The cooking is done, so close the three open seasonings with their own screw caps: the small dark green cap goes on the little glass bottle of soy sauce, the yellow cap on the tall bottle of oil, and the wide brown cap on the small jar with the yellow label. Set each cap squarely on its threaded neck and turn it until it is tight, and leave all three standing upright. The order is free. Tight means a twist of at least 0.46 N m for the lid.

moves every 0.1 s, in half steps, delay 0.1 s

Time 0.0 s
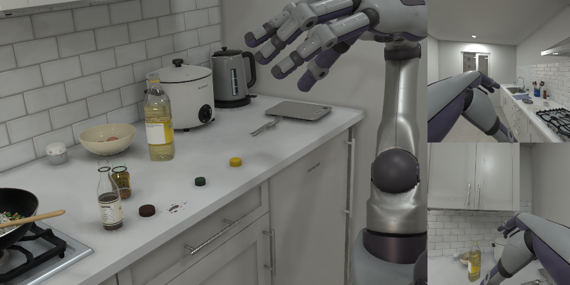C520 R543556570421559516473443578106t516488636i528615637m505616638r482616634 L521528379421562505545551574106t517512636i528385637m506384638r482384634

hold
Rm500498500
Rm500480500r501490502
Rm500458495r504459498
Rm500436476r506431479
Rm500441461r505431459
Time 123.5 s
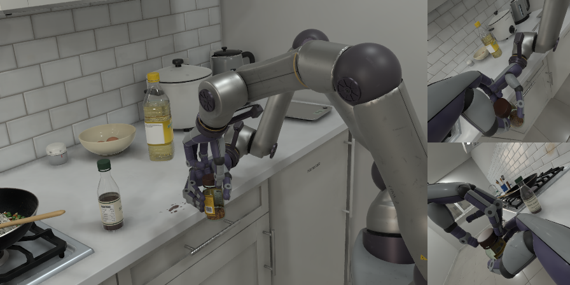C520 R492627504518531407402500481040t517522637i525578638m505579638r486578634 L492615503503600500550499414048t517481637i525416638m505416637r489469588

L500500500
hold
hold
L501500501
L502500504
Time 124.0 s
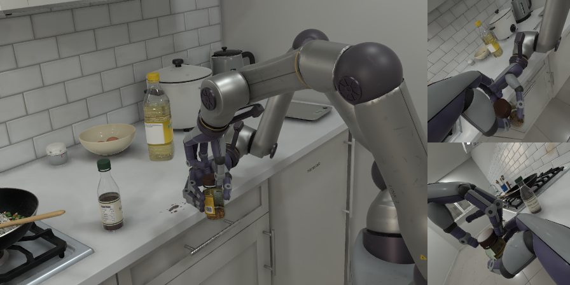C520 R492627504518531407402500481040t517522637i525578638m506579638r486578634 L492615503502600500552499414048t517481637i525416638m505416637r489469588

L503500506
hold
hold
hold
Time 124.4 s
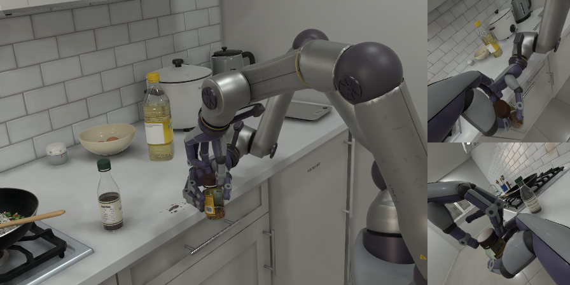C520 R492627504518531407402500481040t517522637i525578638m505579638r486578634 L492615504502600500552499414048t517481637i525416638m505416637r489469588

Lt500495500i500504500m500504500
hold
Li500504500m500504500
Lt500496500i500504500m500504500
Lt500501500i500504500m500504500
Li500504500m500504500
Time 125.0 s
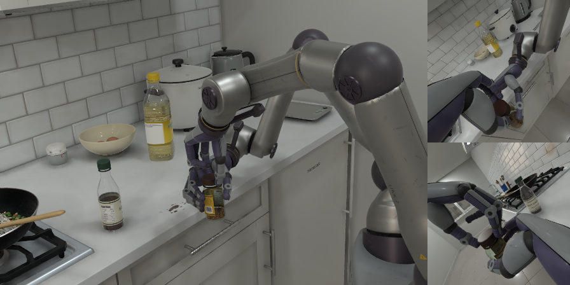C520 R492627504518531407402500481040t517522637i525578638m506579638r486578634 L492615504502600500552499414039t517476637i525421638m506421637r489469588

Rm500487495 Li500504500m500504500
Li500504500m500504500
Li500504500m500499500
Li500504500
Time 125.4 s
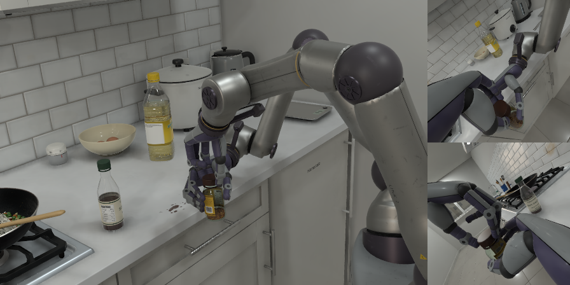C520 R492627504518531407402500481040t517522637i525578638m506579638r486577634 L492615504502600500552499414036t517478637i525426638m506425638r489469588

Lt501490499i500502500m500504499r500500499
Lt502478496i499508498m500511497r500501495
hold
Lt501478494i499510496m500511496r500501495
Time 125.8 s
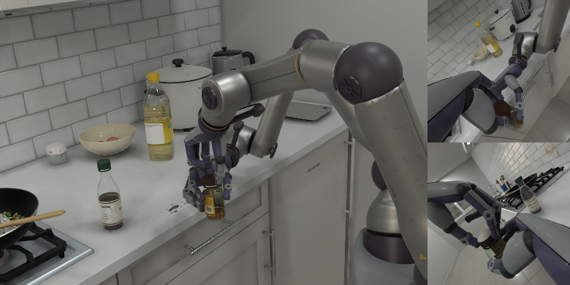C520 R492627504518531407402500481040t517522637i525578638m506579637r486577634 L492615504502600500552499414033t517476637i524427638m506426638r489470585

Lt501477493i499511496m500512495r500501495
Lt501474493i499514496m500514495r500501495
Lm500515495r500501495
Lt502473493r500501495
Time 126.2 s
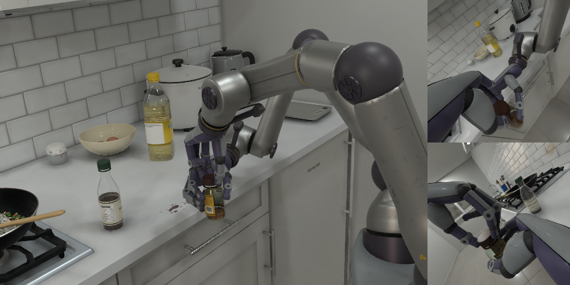C520 R492627504518531407402500481040t517522637i525578638m505578637r486577634 L492615504502600500552499414032t517475637i524427637m505426638r489471579

Lt502472492i499514496r500501495
L499500499500518500500t502471492m500515494r500500495
L500500497501546501500t502470491i499515496r500500495
L500500497503564500500t502468490i499516495m500516493
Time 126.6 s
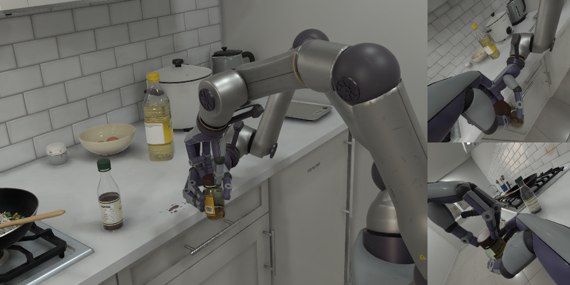C520 R492627504518531407402500481040t517522637i525578638m506578637r486577634 L492615504502600499543499410032t517475637i524428638m506427638r489472573

L500500500503570500500t501466488i499518494m500518492
L500500500503566500500
L500500500501554499500
L499500499501544499500t501466489
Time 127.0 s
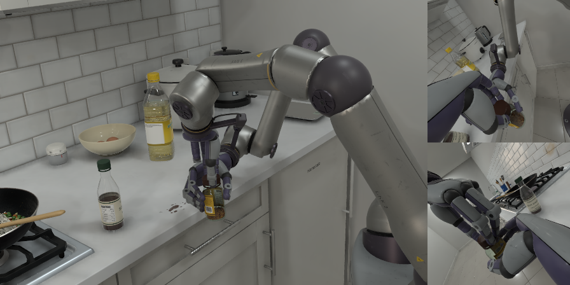C520 R492627504518531407402500481040t517522637i525578638m506578637r486577634 L492615504501600500496500400031t518475637i524427638m506427638r489472571

L499500499501538499500
L500500497501534499500
L500502500501530499500
L500502500500526500500t496466489
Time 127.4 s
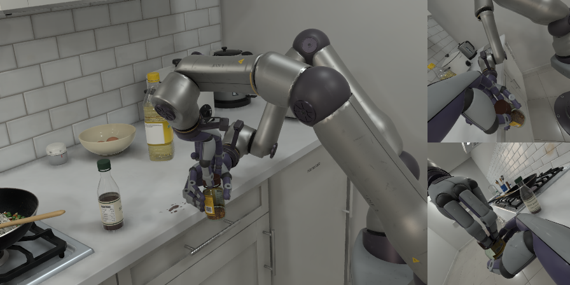C520 R492627504518531407402500481040t517521637i525577638m506578637r486576633 L492615503502600500470501405031t521475637i524427638m506428638r489472571

L500502500500524500500
L501500499500520500500
L501500499500518500500t493466488m500516493
L501502499500512500500
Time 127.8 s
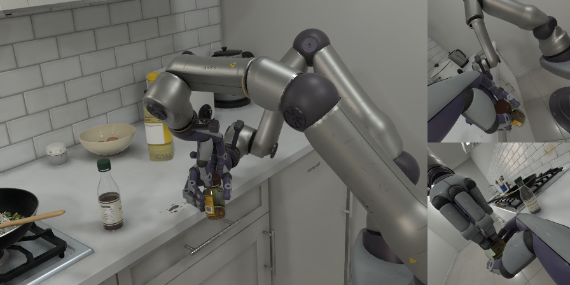C520 R492627504518531407402500482040t518521637i525577638m505577637r486576633 L492615503501600500456501410030t522474637i524427638m505428638r489472571

L499502499500506500500
Rt499535489i499483495m500490496r500496499 Lt492467488
hold
hold
L501500499500506500500t491467489
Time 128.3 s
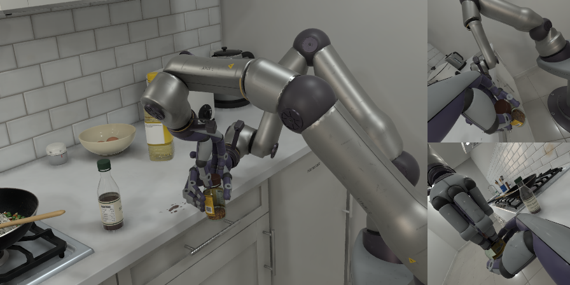C520 R492628504517531407402500482039t518521637i525576638m505577636r486576633 L492615503502600500453501412030t522474637i524427638m505428638r489472571

L501500499500510500500
L500502500500512500500t490467489
Rt498535489m500490497r500497500 L499502499500512500500
Lt489467488
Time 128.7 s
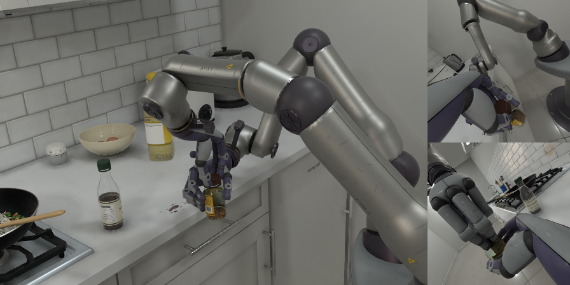C520 R492628504517531407402500482039t518521637i525576638m505577636r486575633 L492615503502600500449501414030t522474637i524427638m506428638r489472571

R501498501499496501500
hold
hold
L500502497500508500500t488467488
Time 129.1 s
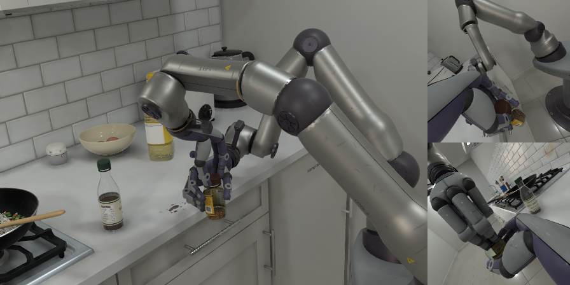C520 R492628504517531407402500482039t518521637i525576638m506577636r486576633 L492615503502600500447501415030t521474637i524427638m506427638r489472571

Rt497535489r500496499 L500502497500512500500
L499502499500512500500
L499502499500510500500
L499502499500508500500t487467488
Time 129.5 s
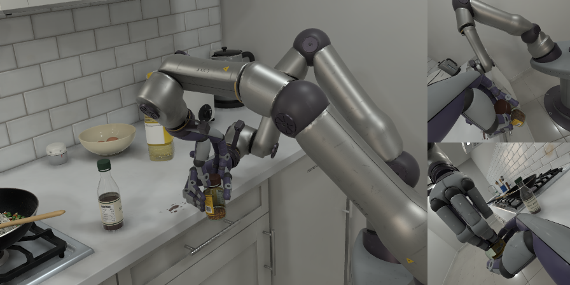C520 R492628504517531407402500482039t518521637i525576638m506577636r486576633 L492615503502600501443502418031t520474637i524427638m506427638r489472571

hold
hold
hold
L500500497499508501500
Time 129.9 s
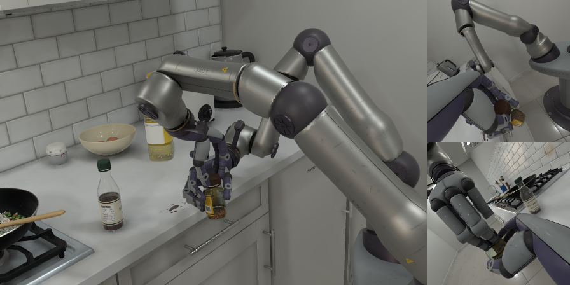C520 R492628504517531407402500482039t518521637i525575637m505577636r486576633 L492615504502600501441502419031t519474637i524427638m506427638r489472571

Rt496535489i499485496m500490498 L500500497499512501500
L500502497500512500500
L500502497500512500500t488468488i499518494m500518492
hold
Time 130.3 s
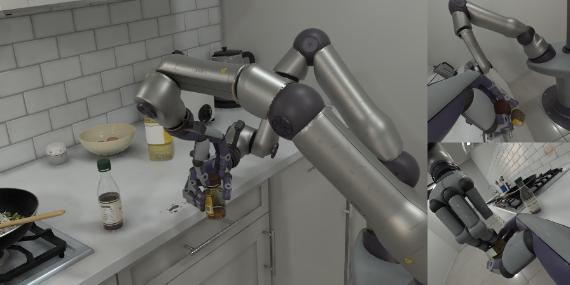C520 R492627504517531407402500482039t518521637i525575637m506577636r486576633 L493615503502600501437502422031t519474637i524427638m506427638r489472571

hold
hold
L498500496499508501500
L498500496499512501500
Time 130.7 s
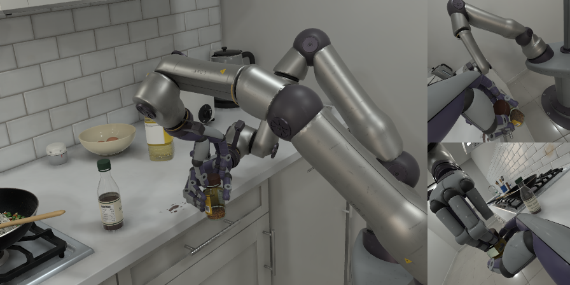C520 R492627504517531407402500482037t517523637i525575637m506577637r486576633 L493615504502600501436502423031t516474637i524427638m505426638r489472571

L498500496499514501500
R500500503 L500502497499512501500
L500502497499508501500
L498500496i499518494m500520491
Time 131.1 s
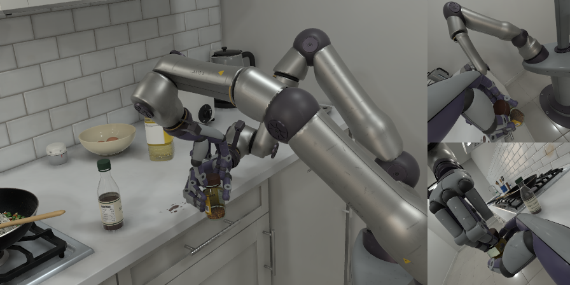C520 R492627504517531407402500482036t517523637i525575637m505577637r486577633 L493615504502600501431502428031t515474637i524427638m506426638r489472571

hold
hold
L500500494499508501500
L500500494499512501500
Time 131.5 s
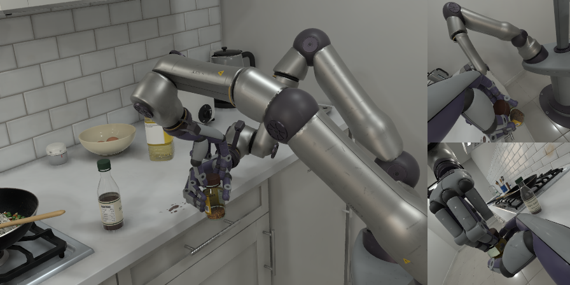C520 R492627504517531407402500482036t517524637i525575637m506577637r486577633 L492615504502600501431502428031t515474637i524427638m505426638r489472571

L498500496499514501500
L500500497499512501500
hold
L500500494499506501500
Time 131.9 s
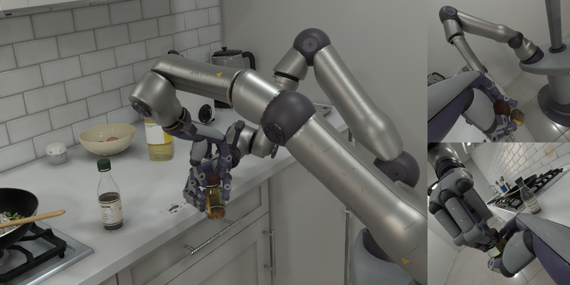C520 R492627503517532407402499482036t517524637i525575637m506577637r486577633 L492615504502600501426502432031t516474637i524427638m506426638r489472571

hold
Rt497530490m500490496r501494499 Lt494469489
Lt497476493i499513496m500516493
Lt499492498i500504499m500506498
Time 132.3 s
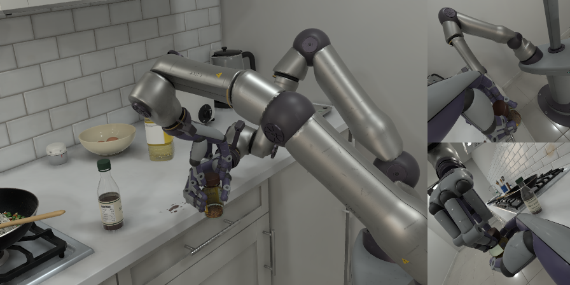C520 R492627503517531407402499481031t515527636i524574637m506576637r486579633 L493615504502600502425503433031t512474636i524428638m506425638r489472571

Lt500501500i500499500m500499500
Rt500527491r501492498 Lt499501500i500499500
Lt499502500i500499500m500498501
Lt499502500i500499500m500498500
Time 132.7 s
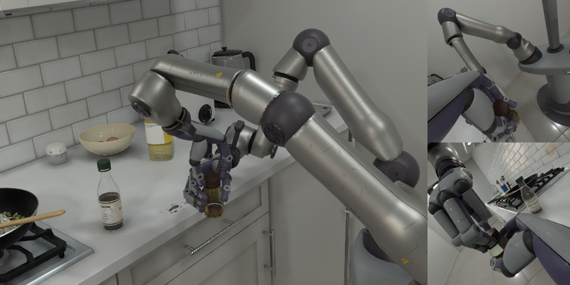C520 R492628503518531407402500481031t514527636i524574637m506576636r486579633 L492615503502600501425502434036t512476637i525424638m506422638r489472571

Lt500505500i500496500m500495500r500500503
Lt502506500i501492500m500493499r500499509
Rt502527491m500491497 Lt504504500m500494499r500499512
Li500496500m500497499r500499512
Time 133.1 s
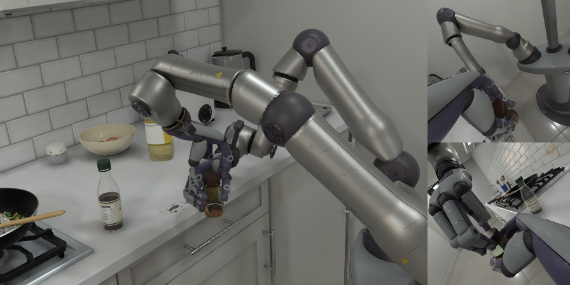C520 R492627504519531407402500480030t513527636i524573637m505576636r486579633 L492615503502600500425501434047t513481637i525418638m505415638r489472576

Lm500501500r500498509
Lm500503500
Rt503527492 Lt501500500
L497500503
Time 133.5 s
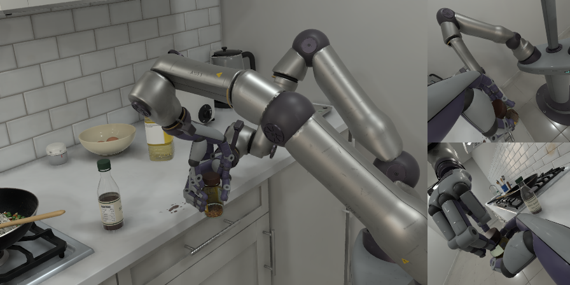C520 R492627504519531407402500480030t514527636i524573637m505575636r486579633 L492615503501600500425501434049t516481637i525416638m506415638r489470587

L496500504500494500500r500500501
L496500504499458499500
Rt503527491 L499498501497416500500
L500498497497396500500
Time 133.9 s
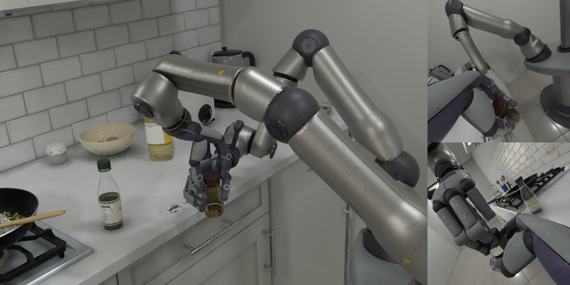C520 R492627504519531407402500480030t514527636i524573637m505575636r486579633 L492615504502600500440501420049t516481637i525416638m505416638r489470588

L500498497497396500500
L499498499500432500500
L501498499503474503500
Rt503527492r500492498
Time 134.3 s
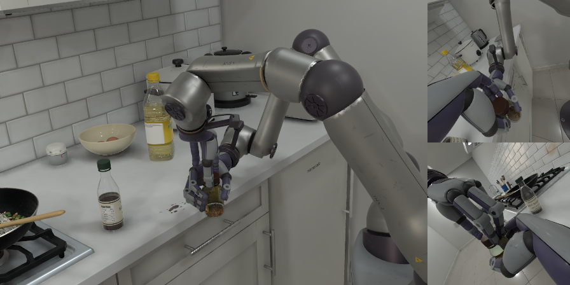C520 R492627504519531407402500480030t515527636i524573637m506575636r486578633 L492615504503600500496500400049t516481637i525416638m505415638r489470588

Lm500501500
L499500501
L500500506
L501500511
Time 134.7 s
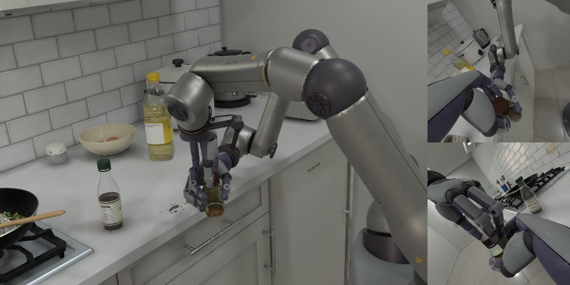C520 R492627504519531407402500480030t516527636i524573637m506575636r486578633 L492615504502600501497501400049t516481637i525416638m506416638r489470588

hold
L500500503499500499500
hold
hold
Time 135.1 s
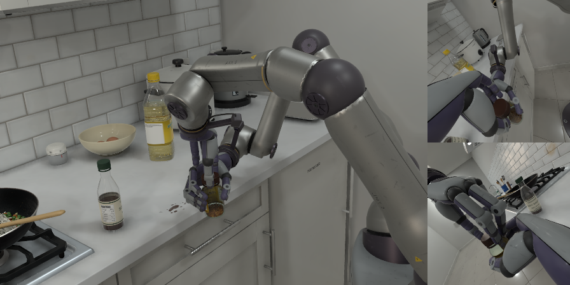C520 R492627504519531407402500480030t516527636i524573637m505575636r486578633 L492615505502600500497500400049t516481637i525416638m505416638r489470588

Lt500498500i500503500m500502500
Lt500495500i499506500m500505500
Lm500505500
Lt500496500i499506500m500505500
Lt500496500i499506500m500505500
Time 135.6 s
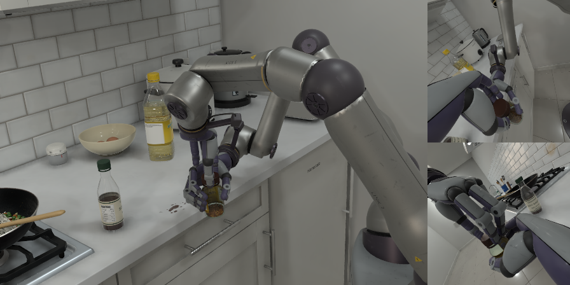C520 R492627504519531407402500480030t516527636i524573637m506575636r486578633 L492615505502600500497500400042t516479637i525420638m506419638r489470588

Rt503528491i500488497r500492498 Li499506500m500505500
Lt500496500i500500499m500499500
Lt501490498i499507498m500505498r500500498
Lt502477494i499513496m500511495r500501495
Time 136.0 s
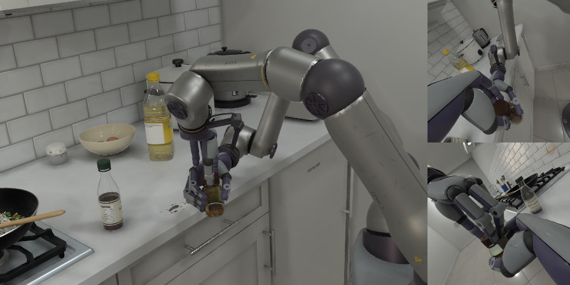C520 R492627504519531407402500480030t517527636i524573637m505575636r486577633 L492615505502600500497500400035t516476637i525424638m506423638r489470588

Lt503468489i498520495m500518493
Lr500501495
Lt503469489i498519494m500517493r500501495
Lr500501495
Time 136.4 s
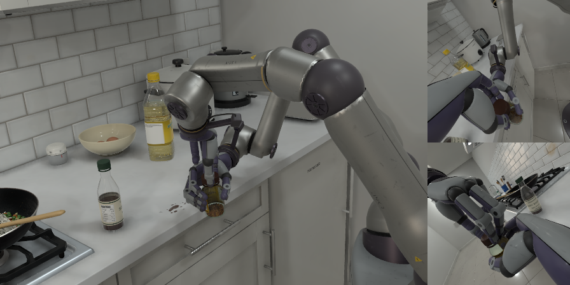C520 R492627504519531407402500480030t517527636i524573637m505575636r486577633 L492615505502600500497500400031t517473636i525425638m506425637r489471583

Lr500501495
Lr500501495
L500500500499502501500r500501495
L500500500500512500500r500500495
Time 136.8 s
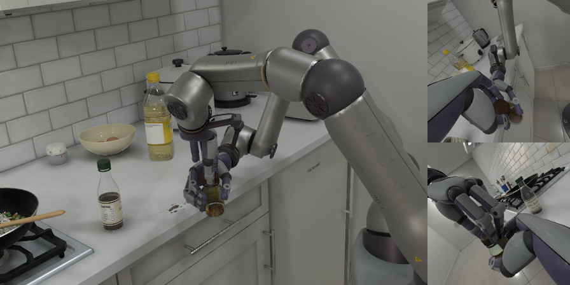C520 R492627504519531407402500480030t517527636i524573637m505575636r486577633 L492615505502600500497500400031t517473636i525426638m505425637r489472577

L500500500500524500500
L500500497500530500500r500500497
L501500499500530500500
L501500499500524500500t498469489m500516494
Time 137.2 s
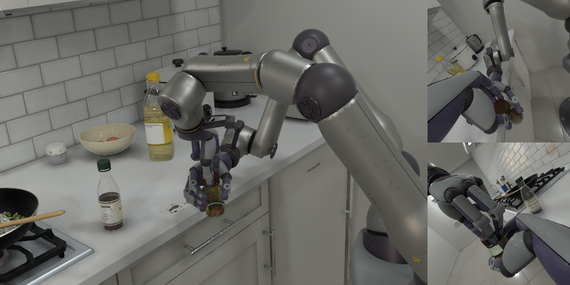C520 R492627504518531407402499481030t517527636i524573637m506575636r486577633 L492615505502600500482501402031t520473636i525425638m505425637r489472572

L501500499500522500500
L503500497500520500500
L501502499499516499500t494469489m500515494
L501502499499510499500
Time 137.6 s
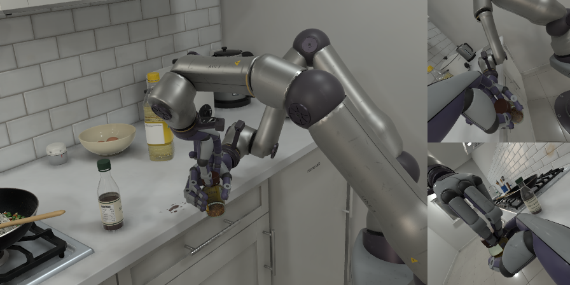C520 R492627504518531407402499481030t518527636i524573637m506574636r486576633 L491615505501600501467501406031t523473636i525425638m506426637r489472571

hold
L504500498
Rt499528491i500489497m500493498 Lt492469489
hold
L503500497499508501500t491469489
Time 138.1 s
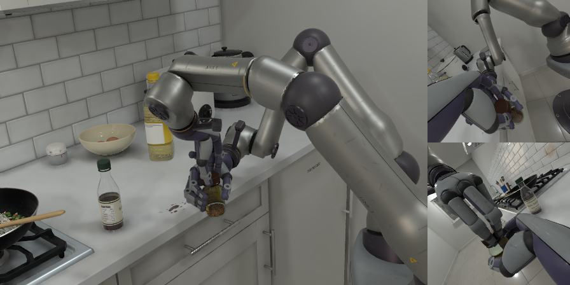C520 R492627504517531407402499482030t518527636i524572637m506574636r486576633 L491615505502600501464501407031t522473636i525425638m505426637r489472571

L503500497499512501500
L501502499499512499500
L501502499499512499500t490469489
Rt500530491i500487497m500491497r500493498
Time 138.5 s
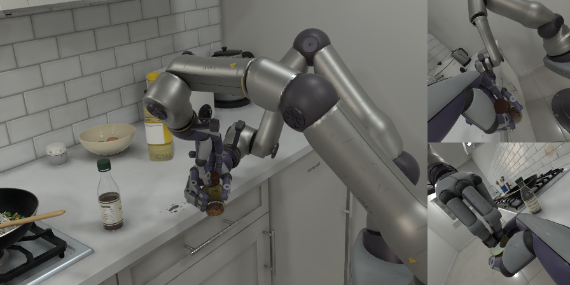C520 R492628503517531407402499481025t517531635i524571637m505572636r486576633 L491615506502600501459502409031t518473636i525425638m506425637r489472571

Rt500527492i499487497m500492498r500492498
Rt501523492i499485496m500492498r500492498 L500502494
Ri499486496 Lt503471491m500520493
Lt503476493i499515496m500516495
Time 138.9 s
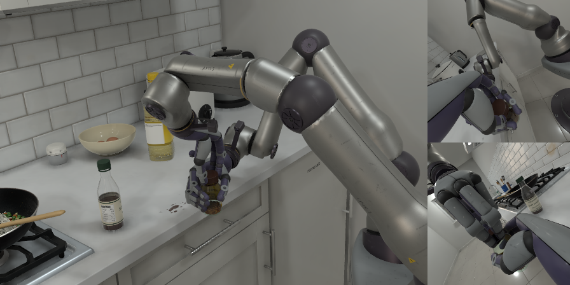C520 R492627503518531407402499481017t516536634i524570637m505569636r486574632 L492615506502600502457502410031t511472636i525426638m506423638r489472571

Rr500492498 Lt501491498i500506499m500506498
Lt499500500i500499500m500499500
Lt499501500i500499500m500499500
Lt499501499i500499499m500498500
